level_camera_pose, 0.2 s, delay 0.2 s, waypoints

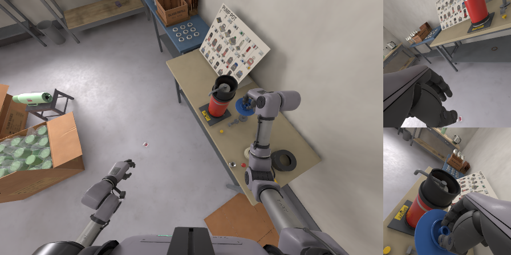R 293 594 346, 1 100 0, -26 0 96, 14, tips 15 32 124, 22 62 125, 5 61 125, -12 43 55, -28 40 51. L -338 751 23, 0 100 0, -17 0 -98, 26, tips 15 -26 124, 22 -67 125, 5 -68 125, -11 -40 66, -27 -38 60. Base. Camera 924, 0 94 35, 100 0 0
R573648336501600500474500596014t500500500i500500500m500500500r500500500l500500500 L415688256500600500483500402026t500500500i500500500m500500500r500500500l500500500 B500500500

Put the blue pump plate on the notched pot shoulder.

R563634350500600500463500593000t501511497i499494498m500495498r500499501 Lt500499500
